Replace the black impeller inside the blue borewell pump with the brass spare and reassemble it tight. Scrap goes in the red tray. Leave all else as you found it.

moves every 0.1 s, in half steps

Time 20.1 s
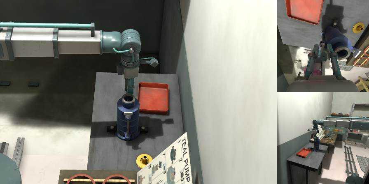C548 R501774507500600500524500403026e476716505

hold
R500500500500500500474
hold
hold
hold
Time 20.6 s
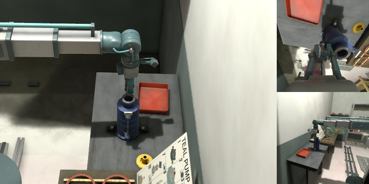C548 R501774507500600500524500403020e476716505

hold
hold
hold
hold
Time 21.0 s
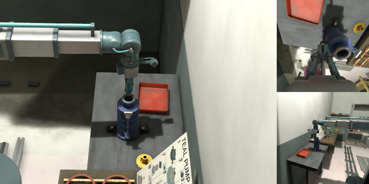C548 R501774507500600500524501403005e476716505

R501500498500484500500
R501500498500458500500
R502500497500426500500
R502500497500398500500
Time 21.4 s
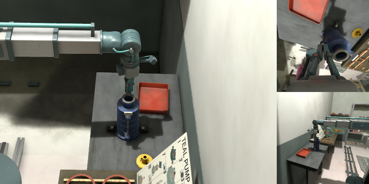C548 R501774507500600500544501410005e476716505

R502500497500382500500
R502500497500374500500
R502500497500372500500
R502500497500372500500
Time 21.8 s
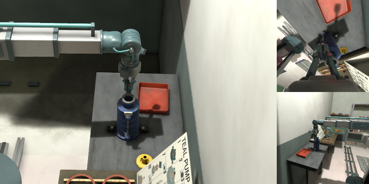C548 R501774507499600500593501463005e476716505

R502500497501372498500
R502500497501372498500
R502500497501370498500
R502500497500370500500
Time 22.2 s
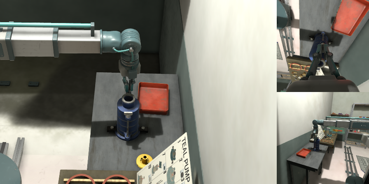C548 R500774508500600500592500539005e476716505

R503500495500370500500
R503500495500372500500
R503498495500372500500
R505498496500372500500
